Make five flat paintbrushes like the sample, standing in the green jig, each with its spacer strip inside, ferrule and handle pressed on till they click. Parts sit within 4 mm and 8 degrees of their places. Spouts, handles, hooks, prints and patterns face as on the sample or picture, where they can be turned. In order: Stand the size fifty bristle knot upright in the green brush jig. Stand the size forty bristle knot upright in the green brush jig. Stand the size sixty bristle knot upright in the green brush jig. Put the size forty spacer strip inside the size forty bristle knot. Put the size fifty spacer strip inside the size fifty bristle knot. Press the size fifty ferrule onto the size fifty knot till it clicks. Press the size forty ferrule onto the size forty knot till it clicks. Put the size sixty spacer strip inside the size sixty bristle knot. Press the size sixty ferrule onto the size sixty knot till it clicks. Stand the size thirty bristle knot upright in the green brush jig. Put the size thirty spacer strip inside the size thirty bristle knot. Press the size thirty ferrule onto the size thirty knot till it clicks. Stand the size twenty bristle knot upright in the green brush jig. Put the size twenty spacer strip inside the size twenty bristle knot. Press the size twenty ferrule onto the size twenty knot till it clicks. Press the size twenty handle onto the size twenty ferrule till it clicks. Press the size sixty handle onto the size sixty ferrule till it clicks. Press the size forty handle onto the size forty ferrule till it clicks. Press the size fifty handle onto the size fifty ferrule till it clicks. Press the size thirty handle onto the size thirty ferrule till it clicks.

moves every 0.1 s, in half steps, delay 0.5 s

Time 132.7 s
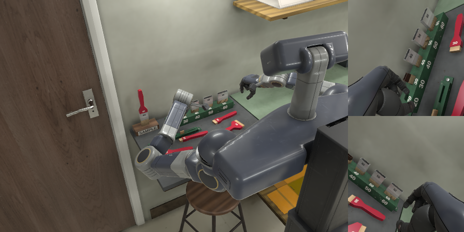C536 R570696553486596526451470582016t515525624i515568625m506544574r490540566l479539560e664669494 L493712537479597514487511401007t515469625i515437625m506456574r490460566l478461560e467685436

L498514487496468489500e508504507
L496520489498472490500
L498526490499478492500
L500522494500488494500
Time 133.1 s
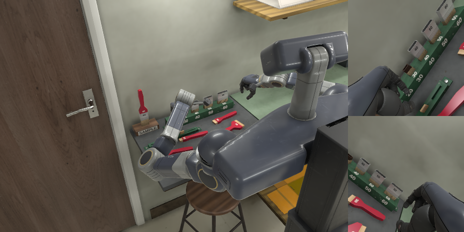C536 R570696553486596526451470582016t515525624i515568625m506544574r490540566l479539560e664669494 L493715533489599505514506401007t515469625i515437625m506456574r490460566l478461560e469688436

L500516497498496499500
hold
hold
hold
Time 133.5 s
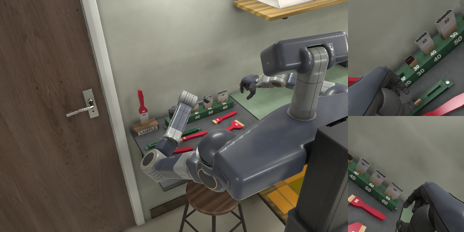C536 R570696553486596526451470582016t515525624i515568625m506544574r490540566l479539560e664669494 L492719530498600501538501407007t515469625i515437625m506456574r490460566l478461560e471690436

L500504497
L497510497
L497516497
L498520499t500494500i501504500
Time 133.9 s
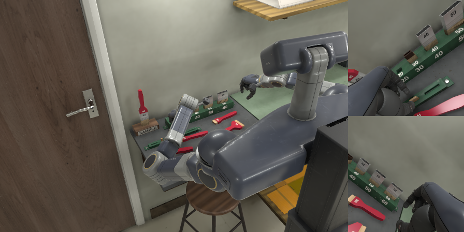C536 R570696553486596526451470582016t515525624i515568625m506544574r490540566l479539560e664669494 L492723530500600500543500410007t515469625i515437625m506456574r490460566l478461560e472692436

L500518497502498501500i501505500
L500510497t500494500i501505500
L500502497501500498500t500494500i500505500
Lt500494500i500505500
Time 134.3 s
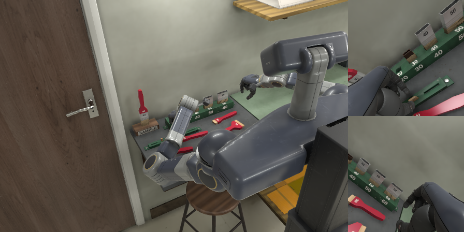C536 R570696553486596526451470582016t515525624i515568625m506544574r490540566l479539560e664669494 L492725530500600500543500410007t515469625i515437625m506456574r490460566l478461560e473693436

Li500505500
Lt500496499i500503499
Lt501492497i502508497m500500498r500500498l501500498
Lt501487495i502511495m500500497r500500497
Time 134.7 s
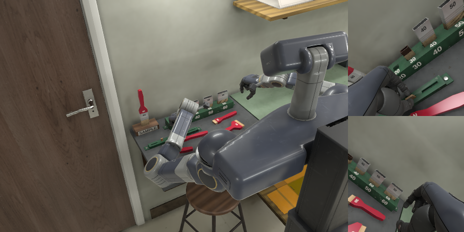C536 R570696553486596526451470582016t515525624i515568625m506544574r490540566l479539560e664669494 L492728530499600500544501410000t515463625i516442626m506456574r490460566l478461560e473694435

Li502512495m500500497l501500497
Lm500500497r500500497
L500494497t501490496i502510496m500500497r500500497l501500497
L500486497t501491497i502509497m500500497r500500497
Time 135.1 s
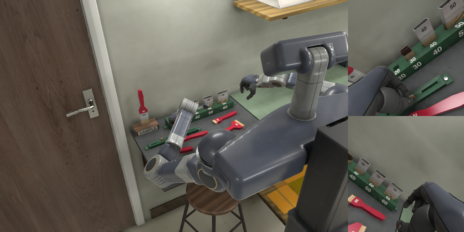C536 R570696553486596526451470582016t515525624i515568625m506544574r490540566l479539560e664669494 L492728530500600501543500410000t515460625i516444626m506457574r490460566l478461560e473695434

L500468503t501492497i501508497m500500497r500500497l500500498
L502446513t501493498i501507498m500500497r499500497l500500498e493466526
L502430528m500500497r499499498l500499498
L502424544t501493498m500499498
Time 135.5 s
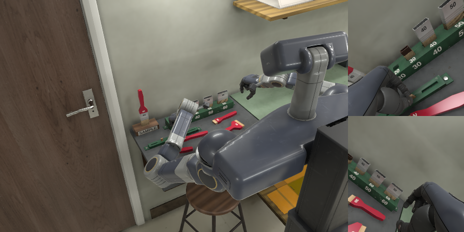C536 R570696553486596526451470582016t515525624i515568625m506544574r490540566l479539560e664669494 L492728530500600500543500410000t515459625i516445625m506456570r491460562l479461557e473695434

L506434561i501507498r500498499l500499499
L507450577
L506472579t501494498r500499500
L505496568m500500501
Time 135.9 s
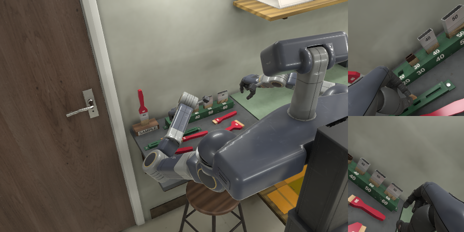C536 R570696552486596526451470582016t515525624i515568625m506544574r490540566l479539560e664669494 L492719532500600501544500410000t515459625i516444626m506456566r490460559l479461554e472691437

L504512548i501506498l500500501
L500516524
L498512506502500501500
hold
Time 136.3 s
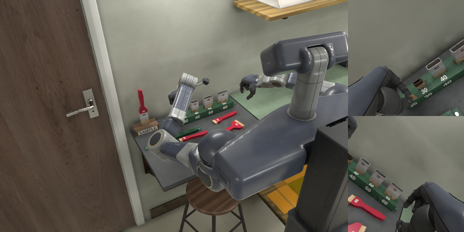C536 R570696553486596526451470582016t515525624i515568625m506544574r490540566l479539560e664669494 L493707547500600500543500410000t515459625i517444626m506455565r490458558l479459552e477679450

hold
hold
L500500497504494501500
L500500497506488502500
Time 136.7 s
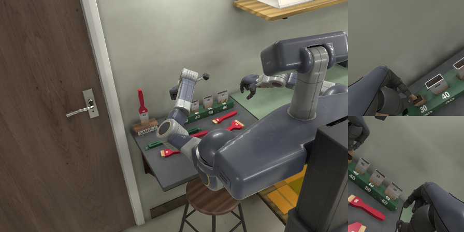C536 R570696553486596526451470582016t515525624i515568625m506544574r490540566l479539560e664669494 L494709557500600500543500410000t515459625i517445626m506455566r490458558l478459553e485673458

L498500496507486504500e498500499
L500500497507486504500
L497504497
L500508497
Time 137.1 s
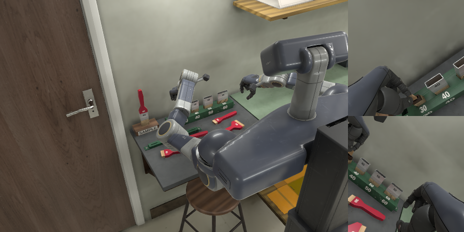C536 R570696553486596526451470582016t515525624i515568625m506544574r490540566l479539560e664669494 L494709557500600500544501410000t515459625i517445626m506455566r490458558l478459553e486674458

L498512496
L500514497
L500510497
hold
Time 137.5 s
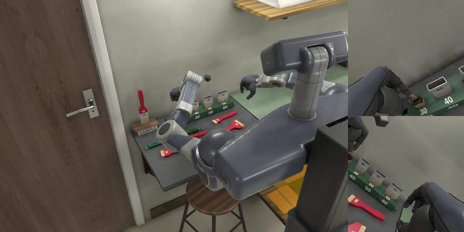C536 R570696553486596526451470582016t515525624i515568625m506544574r490540566l479539560e664669494 L494710557497600505553506415000t515459625i517445626m506455566r490458558l478459553e485674457

hold
hold
hold
L500504497t502491497i501509496m500501501r500500501
